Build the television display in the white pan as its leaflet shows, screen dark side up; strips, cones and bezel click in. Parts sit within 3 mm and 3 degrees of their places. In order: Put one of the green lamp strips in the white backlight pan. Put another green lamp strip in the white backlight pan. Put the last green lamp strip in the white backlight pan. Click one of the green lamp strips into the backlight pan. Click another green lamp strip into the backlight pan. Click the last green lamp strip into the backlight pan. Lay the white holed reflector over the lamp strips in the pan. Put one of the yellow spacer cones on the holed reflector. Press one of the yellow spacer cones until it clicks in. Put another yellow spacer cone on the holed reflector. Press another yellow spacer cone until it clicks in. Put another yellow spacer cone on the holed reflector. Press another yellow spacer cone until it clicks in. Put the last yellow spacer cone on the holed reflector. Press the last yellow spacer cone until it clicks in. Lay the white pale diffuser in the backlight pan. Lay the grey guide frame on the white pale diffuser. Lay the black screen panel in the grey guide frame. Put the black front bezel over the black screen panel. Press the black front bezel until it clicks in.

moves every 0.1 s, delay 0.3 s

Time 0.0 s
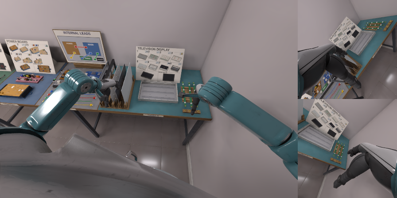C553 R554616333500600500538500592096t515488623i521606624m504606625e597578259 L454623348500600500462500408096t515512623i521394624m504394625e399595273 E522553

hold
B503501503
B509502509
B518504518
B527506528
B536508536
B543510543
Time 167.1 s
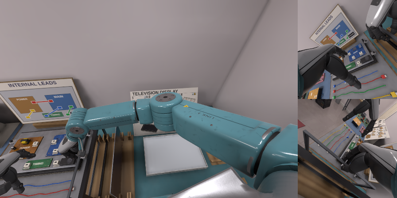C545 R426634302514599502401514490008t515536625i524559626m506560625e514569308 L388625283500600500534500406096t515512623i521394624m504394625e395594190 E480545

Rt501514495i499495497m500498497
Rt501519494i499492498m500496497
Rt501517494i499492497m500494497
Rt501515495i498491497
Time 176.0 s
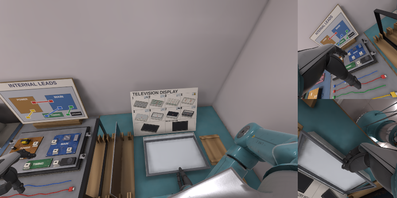C545 R539671294491534594498594466002t516540625i524556626m506557625e587593295 L388626283500600500534500406096t515512623i521394624m504394625e395594190 E480545

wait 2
R501505500
R502510499499500500500
R501512497498500500500
R500512497497500500500t502510497i499495498m500496498
Rt501503499i500498499m500498499
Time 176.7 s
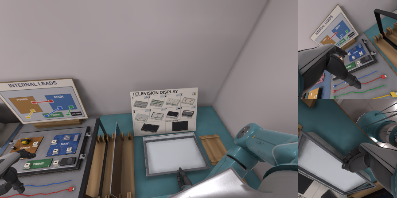C545 R540672294491534593498594465001t516540625i524556626m506557625e587593295 L388626283500600500534500406096t515512623i521394624m504394625e395594190 E480545

R500502499t500499500i500501500m500501500
Rt500498500i500501500m500501500
R500500500t500498500i500502500m500502500
Rt500498500i500503500m500502500
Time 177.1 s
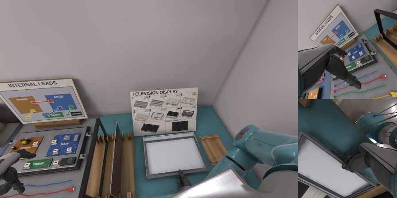C545 R540676293491537592498593463002t516540625i524556626m506557625e586594294 L388626283500600500534500406096t515512623i521394624m504394625e395594190 E480545

Rt500493500i500506500m500506500
Rt500492500m500507500
Rt500494500
Rm500502500
R500500499499500499500m500499501
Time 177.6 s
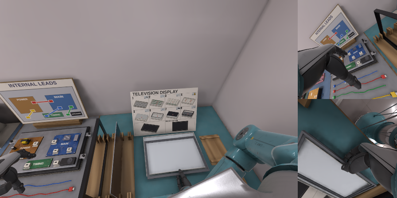C545 R540676293491537592498593462012t515535625i524561626m506562625e586594294 L388626283500600500534500406096t515512623i521394624m504394625e395594190 E480545

R500500496496499497500m500497501
R500498493492498495500m500497500
R500494495487498495500
R500490499484499496500e505482518
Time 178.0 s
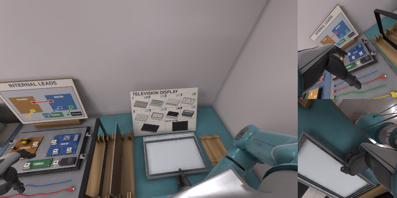C545 R540676293491539592499592461019t515531625i524563626m506565626e586594294 L388626283500600500534500406096t515512623i521394624m504394625e395594190 E480545

R500491503485500498500
R499494507488500499500
R499496511490500499500
R498498513491500499500
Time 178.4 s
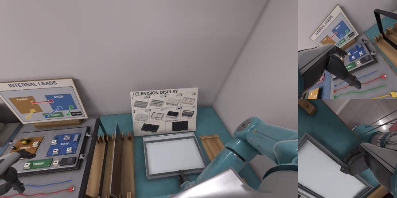C545 R540674291492556582506583444018t515530625i524563626m506563625e587590299 L388626283500600500534500406096t515512623i521394624m504394625e395594190 E480545

R498499512491500499500
R499498511490500499500m500501500
R500498510487500498500
R500498510486500498500
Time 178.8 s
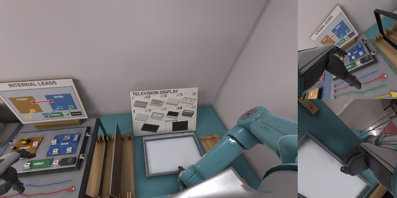C545 R539673295493568573507573432018t515530625i524563626m506563625e589583304 L388626283500600500534500406096t515512623i521394624m504394625e395594190 E480545

R499498509487500499500
R499499507490500499500
R499500504m500499500
hold
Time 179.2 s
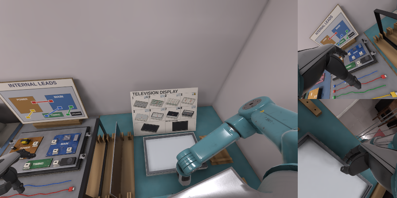C545 R539672299494581559508559420018t515530625i524563626m506564625e589576309 L388626283500600500534500406096t515512623i521394624m504394625e395594190 E480545

hold
hold
R500489500499500500500t500499500i499501500m500501500
R500477500
R498467501498504501500
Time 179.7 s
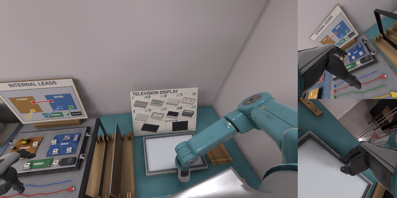C545 R539673300495584553509554416018t515530625i524563626m506563625e588574311 L388626283500600500534500406096t515512623i521394624m504394625e395594190 E480545

R494461503497509502500
R490462505494517503500
R486466506490523504500
R484468507489526505500
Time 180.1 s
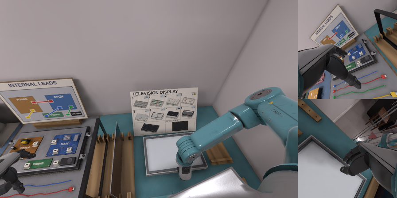C545 R539664300495585552506552415020t515530625i523564626m506564625e591569312 L388626283500600500534500406096t515512623i521394624m504394625e395594190 E480545

R485468508489526505500
R486469507489526505500e509484499
R485469507489527505500
R485469508489527505500
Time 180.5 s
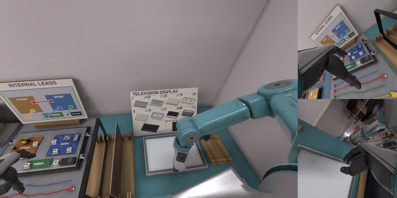C545 R533647302505592539472539412020t515529625i523564626m506564625e596561312 L388626283500600500534500406096t515512623i521394624m504394625e395594190 E480545

R484469508489526506500
R478471507490526506500
R468475507491526505500
R453482506493524505500
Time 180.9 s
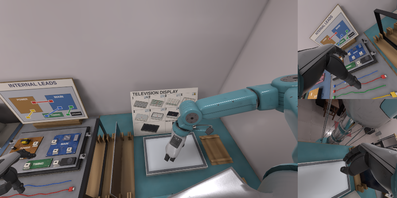C545 R526633305510598519436521426020t515529625i523564626m506564625e600556311 L388626283500600500534500406096t515512623i521394624m504394625e395594190 E480545

R441490505496522505500e464506521
R435496503498519504500
R434499503499516503500
R434500502499515503500
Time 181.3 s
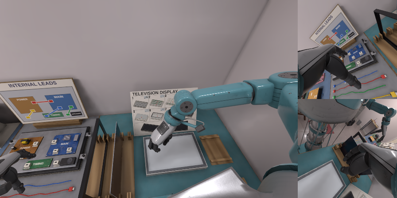C545 R510624307507600504412508453020t515529625i523564626m506564625e597555313 L388626283500600500534500406096t515512623i521394624m504394625e395594190 E480545

R435501501500515504500
R441504501500514504500
R450508501500511503500
R466513500501506501500
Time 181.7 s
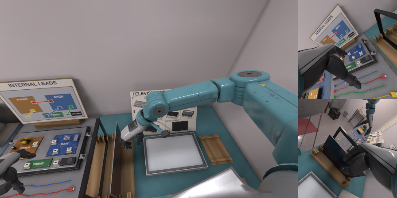C545 R481623308503600500403503476020t515529625i523564626m506564625e576559322 L388626283500600500534500406096t515512623i521394624m504394625e395594190 E480545

R481515499501502501500
R492511499
hold
hold
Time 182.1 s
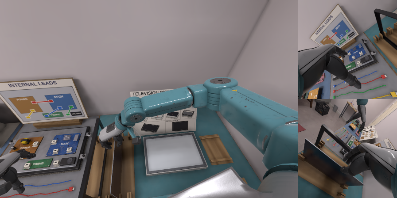C545 R463627308501600499401501490020t515529625i523564626m506564625e557566323 L388626283500600500534500406096t515512623i521394624m504394625e395594190 E480545

hold
hold
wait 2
R501508500e499500500
R501516500
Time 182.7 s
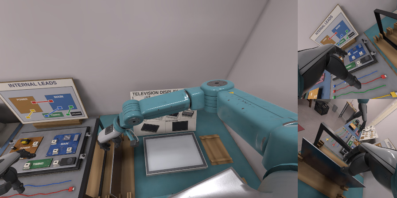C545 R461628308500600500401500490020t515529625i523564626m506564625e555568322 L388626283500600500534500406096t515512623i521394624m504394625e395594190 E480545

R501517499
R501515499
R500514500
R500512500
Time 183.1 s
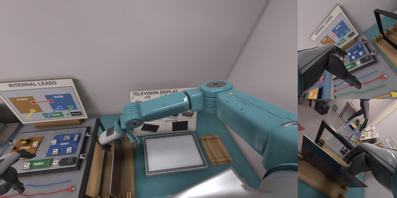C545 R462633308500600500401500490020t515529625i523564626m506564625e555569322 L388626283500600500534500406096t515512623i521394624m504394625e395594190 E480545

R500507500
hold
hold
Rt500504500i500496500m500497500
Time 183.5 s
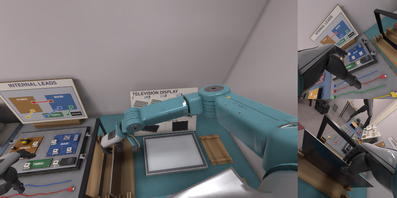C545 R462638308500600500401500490020t515529625i523564626m506564625e555572320 L388626283500600500534500406096t515512623i521394624m504394625e395594190 E480545

Rt500506500i500494500m500495500
Rt500506500i500494500m500495500
Rt500506500i500493500m500495500
Rt500505500i500493500m500495500
Rt500505500i500493500m500495500
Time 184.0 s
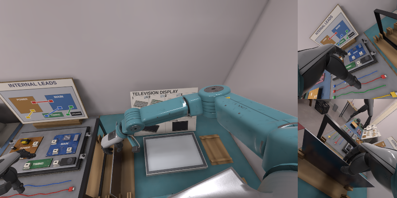C545 R462638308500600500401500490015t515532625i523562626m506562625e555572320 L388626283500600500534500406096t515512623i521394624m504394625e395594190 E480545

Rt500506500i500494499m500495500
Rt500502500i500497499
Rt501511496i499493497m500496498
Rt502521491i497489495m499493495
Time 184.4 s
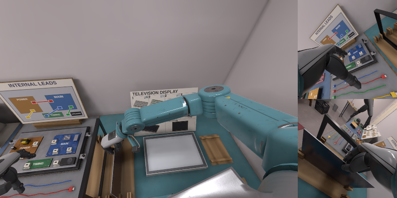C545 R462638308500600500401500490002t515538625i524554626m506556626e555572320 L388626283500600500534500406096t515512623i521394624m504394625e395594190 E480545

Rt503528487i496486494m499490493
hold
Ri496485494m499489495
hold
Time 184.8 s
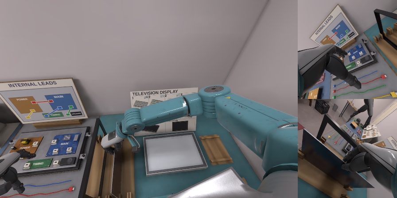C545 R462638308500600500401500490000t515540625i524553626m507553625e555572320 L388626283500600500534500406096t515512623i521394624m504394625e395594190 E480545

hold
R500491500
R500482500
R499474500
R500469500
R500465500
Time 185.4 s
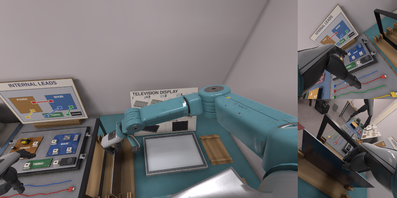C545 R462637308500600500401500490000t516540624i525552626m506553625e555572320 L388626283500600500534500406096t515512623i521394624m504394625e395594190 E480545

R500463500500499499500
R504460501501498498500
R510460502502497496500e503471508
R523474504503493491500e507472507
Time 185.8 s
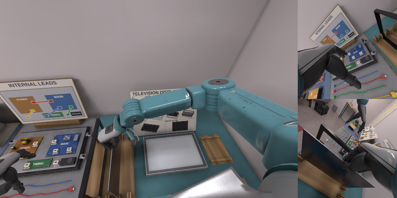C545 R462625308499600500401499490000t516540624i525552626m506553625e556566323 L388626283500600500534500406096t515512623i521394624m504394625e395594190 E480545

R535492507505489486500e510476505
R540503508506487484500
R540506508507487484500
R540507507507487483500
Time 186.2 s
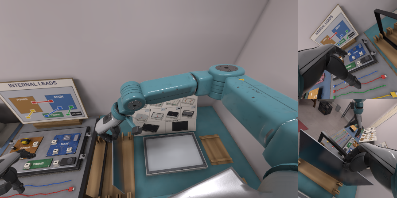C545 R467610309506600503402507484000t515540625i525552626m506553625e558555326 L388626283500600500534500406096t515512623i521394624m504394625e395594190 E480545

R540507507507487483500
R540508507506487483500
R540508507507487484500
R539509506508486484500
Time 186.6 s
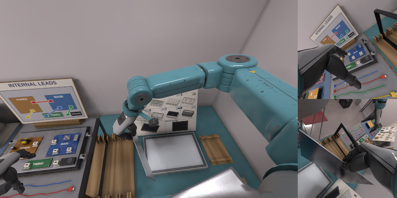C545 R485612313527595516411531468000t515540625i525552626m506553625e562549327 L388626283500600500534500406096t515512623i521394624m504394625e395594190 E480545

R537510504508486485500
R534512502509485487500e504495500
R531513500510484489500t504527487i495485493
R527514497511484491500
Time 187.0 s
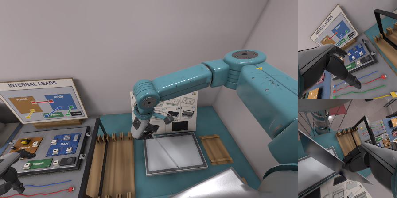C545 R503615316543584533429554456000t515540625i525552626m506553625e566546326 L388626283500600500534500406096t515512623i521394624m504394625e395594190 E480545

R523515495511483492500
R520516494511483494500
R519516494512483495500
R519516494512483495500
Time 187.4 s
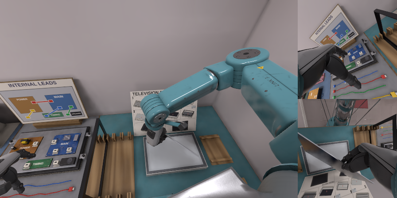C545 R517621317546570555450571451000t515539625i527549625m507553625e568546326 L388626283500600500534500406096t515512623i521394624m504394625e395594190 E480545

R519516494511482495500t505529487m499490494
R519516495511482495500e504520495
R519516495512483495500e511528492
R519516495512483495500e516532488
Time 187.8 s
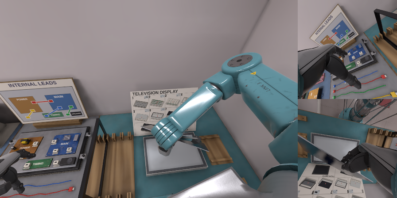C545 R525628316533555576469583454000t515538625i527549625m507553625e568550326 L388626283500600500534500406096t515512623i521394624m504394625e395594190 E480545

R519515495512482495500e520530486
R519515495511482495500e523527483
R519515495511484495500e524523483
R516512496509487496500e521517484
